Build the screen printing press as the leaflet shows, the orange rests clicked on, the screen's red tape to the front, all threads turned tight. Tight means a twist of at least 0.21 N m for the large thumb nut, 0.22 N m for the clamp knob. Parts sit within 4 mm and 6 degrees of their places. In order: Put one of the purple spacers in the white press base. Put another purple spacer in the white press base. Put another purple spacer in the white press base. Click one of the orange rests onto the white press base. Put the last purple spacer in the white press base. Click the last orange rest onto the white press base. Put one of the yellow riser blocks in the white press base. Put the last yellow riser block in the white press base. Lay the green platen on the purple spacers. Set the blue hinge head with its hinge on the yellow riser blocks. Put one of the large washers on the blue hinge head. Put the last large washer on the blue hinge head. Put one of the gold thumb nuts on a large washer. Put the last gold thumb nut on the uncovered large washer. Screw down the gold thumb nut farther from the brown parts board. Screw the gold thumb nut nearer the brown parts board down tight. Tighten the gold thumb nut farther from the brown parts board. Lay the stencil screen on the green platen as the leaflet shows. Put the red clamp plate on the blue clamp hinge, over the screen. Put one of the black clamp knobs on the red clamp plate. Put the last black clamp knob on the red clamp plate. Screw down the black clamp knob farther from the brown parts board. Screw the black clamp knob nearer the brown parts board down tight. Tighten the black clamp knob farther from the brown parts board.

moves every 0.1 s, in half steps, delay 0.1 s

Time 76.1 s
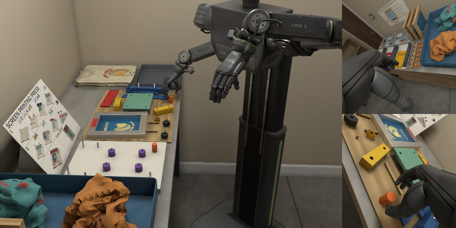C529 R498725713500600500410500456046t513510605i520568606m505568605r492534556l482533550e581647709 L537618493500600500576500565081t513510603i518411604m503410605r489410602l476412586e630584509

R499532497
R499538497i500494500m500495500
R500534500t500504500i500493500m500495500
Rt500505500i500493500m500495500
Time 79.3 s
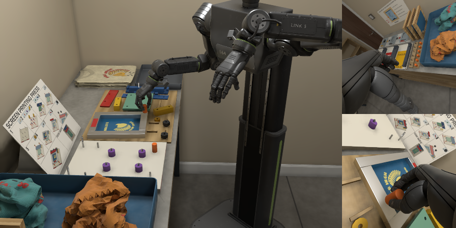C529 R465716655501600500410501456013t513524604i521549606m505552605r491535547l482535543e554671700 L537618493500600500576500565081t513510603i518411604m503410605r489410602l476412586e630584509

R472498347e425550421
R482498346e427540421
R490498344t503519494i496488495r500501500e428530423
R499498345e428522423
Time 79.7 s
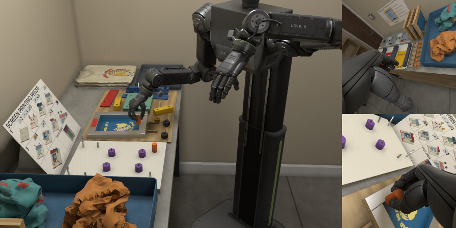C529 R460716628501600501410501457013t513524604i521549606m505552605r491535547l482535543e541681686 L537618493500600500576500565081t513510603i518411604m503410605r489410602l476412586e630584509

R508498346e433518419
R515498346e434512418
R524498347e432504417
R533498348e432496417
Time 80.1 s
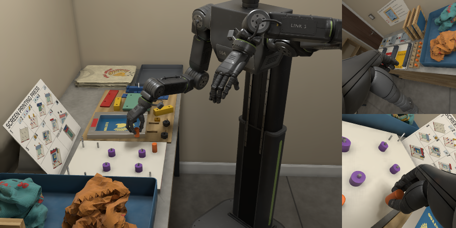C529 R462716597500600501410500457014t513523605i519549606m505551605r491536547l482535543e526685668 L537618493500600500576500565081t513510603i518411604m503410605r489410602l476412586e630584509

R538500351e446494406
R544500353e472494392
R552500355t502520493m500493497
R556500360
